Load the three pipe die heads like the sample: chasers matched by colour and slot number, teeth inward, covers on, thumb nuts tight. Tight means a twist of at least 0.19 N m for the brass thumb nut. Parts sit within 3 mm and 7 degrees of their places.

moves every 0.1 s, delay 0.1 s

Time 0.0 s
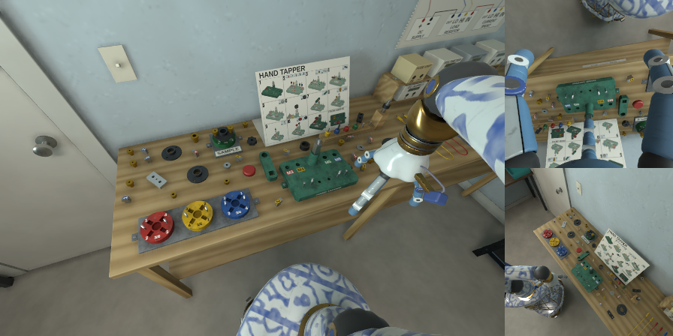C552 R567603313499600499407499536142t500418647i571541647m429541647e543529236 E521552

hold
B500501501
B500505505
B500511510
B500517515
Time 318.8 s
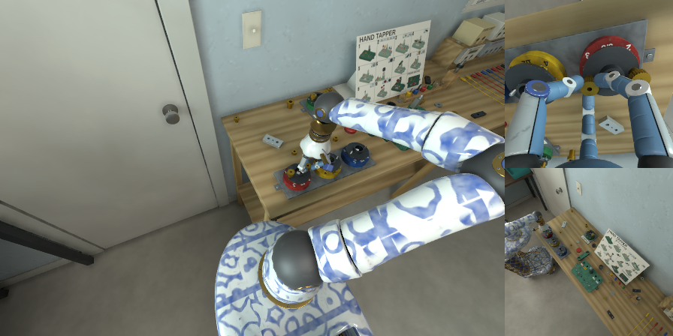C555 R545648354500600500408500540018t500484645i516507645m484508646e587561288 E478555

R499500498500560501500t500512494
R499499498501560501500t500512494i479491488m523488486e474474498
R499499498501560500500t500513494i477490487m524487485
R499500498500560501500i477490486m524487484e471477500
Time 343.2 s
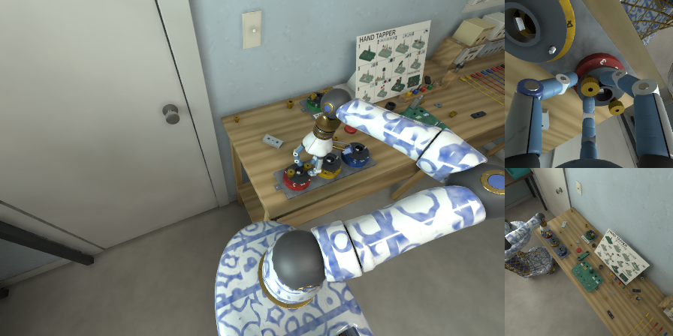C555 R545649355492599493425490435035t500475646i522513646m478512646e597579292 E478555

Rt500502500i498499500m502500500
Rt500504500i496498500m504498500
Rt500504500
Rt500504500i496498500m503498500
Rt500504500i496498500m503498500
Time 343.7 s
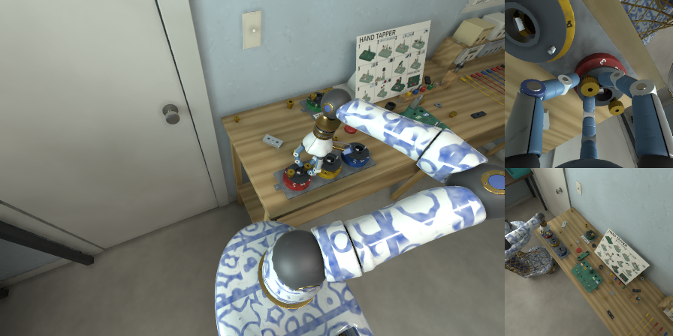C555 R545649355492599494424490435030t500477646i520511646m480512646e597579292 E478555

Rt500504500i496498500m503498500
Rt500504500i496498500m503498500
Rt500504500i500501500m504498500
Rt500505498i493496497m507496497
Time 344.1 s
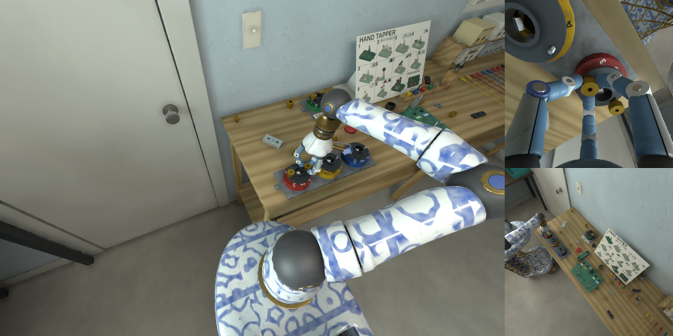C555 R545649354492599494424490435022t500482647i517510647m483510647e597579292 E478555

Rt500516492i479488487m520488488
Rt500520488i472484481m526485482
hold
Ri474485482
R499499500500502500500
R499499500500504500500
R500499500500508500500
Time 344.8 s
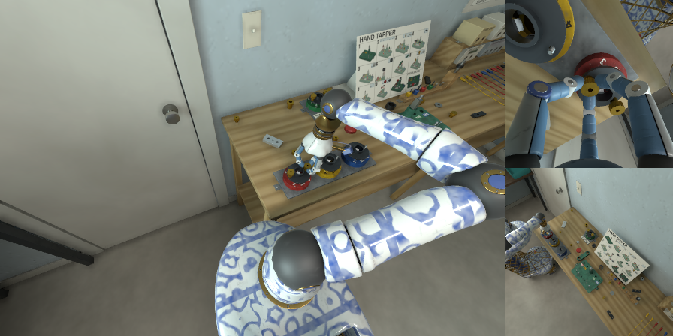C555 R545649354492599494424490436018t500484645i516509646m485509646e597579292 E478555

R500499500500513500500
R500499499500516500500
R501499499500517500500t500521487i469486479m525482480
R500499499500511500500t500524485i466486475m528479476
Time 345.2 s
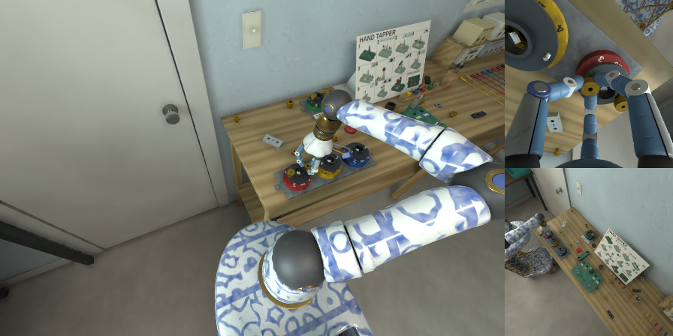C555 R545649354491599495414490450018t500484646i517506646m487511646e596577291 E478555

Rt500526483i462486471m529477473
R500498499m529476473
Ri462487472
R500498499500502500500m529475473
R500498499500509501500
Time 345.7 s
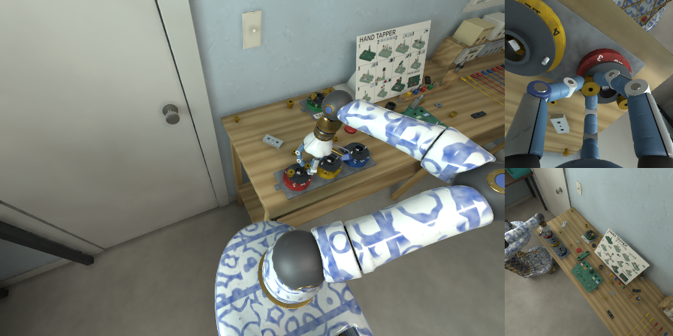C555 R545649354491600496410490458018t500485645i517505646m487511645e596576290 E478555

R500498498500515501500i461488472m528475473
R500498498500512500500
hold
Ri462491473m532477472
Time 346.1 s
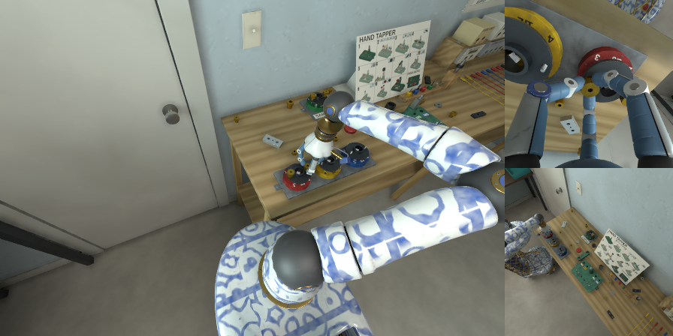C555 R545649354490600497404490472017t500485645i516504645m485509646e595574288 E478555

hold
R499499500500502500500e501503500
R499499500500509500500t501524485i461492473m531476472
R499498499500515501500
R499498499500512501500t501524485i460494472m530474471
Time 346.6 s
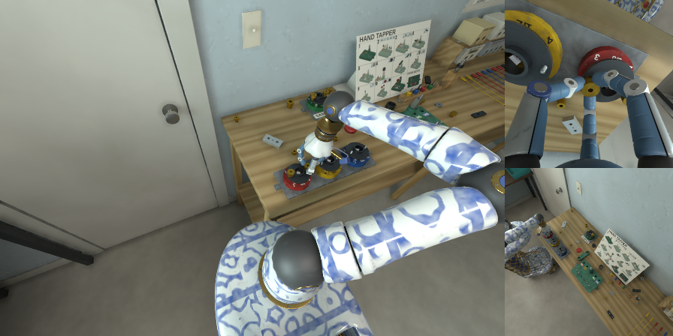C555 R545649354490600498403490478017t500486644i517504645m486510646e595573288 E478555

R499499499500505500500
hold
Rt501524485i459496472
R499499500500502500500
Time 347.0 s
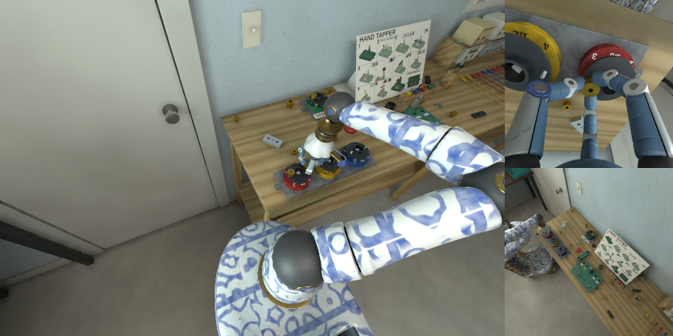C555 R545649354490600499401490487017t500486644i517503645m486511646e594572287 E478555

R499499500500509500500t501524485i459497472m529472471
R499498499500516501500t501523486i459498472
R499498499500513501500
Rt501523486m529471471
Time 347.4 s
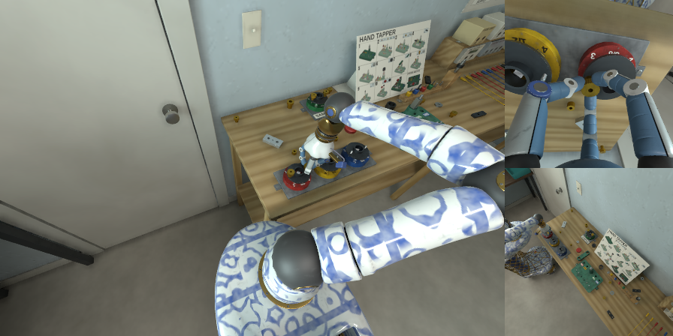C555 R545649354490599500401490499017t500486644i516503645m486511646e594570286 E478555

Rt501523486i458499472
hold
Rt501518490i465498479m526478478
R499497500t500506497i489497495m509491495
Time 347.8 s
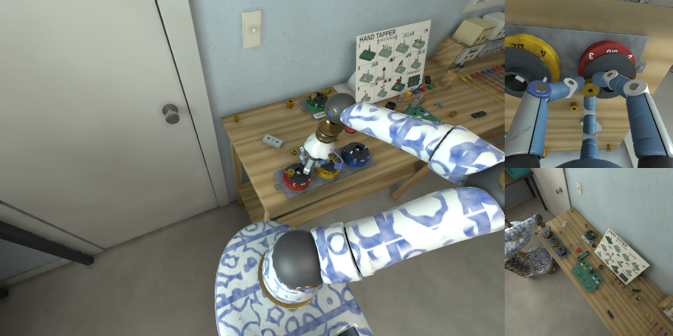C555 R545649354490599500401490503017t500486644i516504645m485510646e593570286 E478555

R499496500500500500500t500499500i501500500m501500500
R499496500t500499500i501500500m500501500
R500496500500499500500t500499500i501502500m499501500
R500498500500497500500t500499499i501502499m499501499
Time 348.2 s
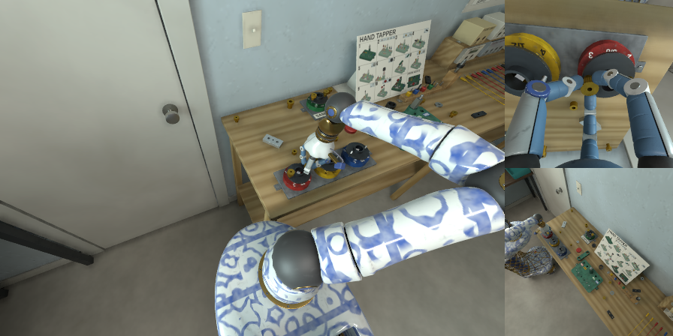C555 R545648354490599500401490502021t500483645i518503646m484512647e593569285 E478555

R500499501500495500500t500495500i504505500m496502499
R500500501500490500500t500493500i504507500m495501499
R499500501500483500500t500494501i503506501e505510506
R499500501500474500500i501504501m497500501
